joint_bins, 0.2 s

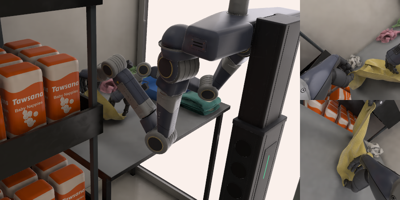R joints -1 35 -40 70 40 -65 -31, 506 79 815, 1 1 -100, 41 91 2, 32, tips 15 24 124, 21 71 125, 4 71 125, -12 68 122, -27 70 109. L joints -6 15 23 124 11 -84 -15, 486 250 991, 32 -1 -95, -95 2 -32, 0, tips 16 -42 122, 22 -57 125, 4 -58 124, -12 -54 122, -27 -55 110. Torso joints 593. Base. Camera -534 972 1560, 62 -65 -44, -70 -71 6

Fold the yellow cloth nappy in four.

128 128 128 128 128 128 128 21 129 137 126 128 123 127 128 125 128 128 128 128 128 128 128 128 128 128 128 128 128 128 0 128 128 128 128 128 128 128 128 128 128 128 128 128 128 128 128 128 128 128
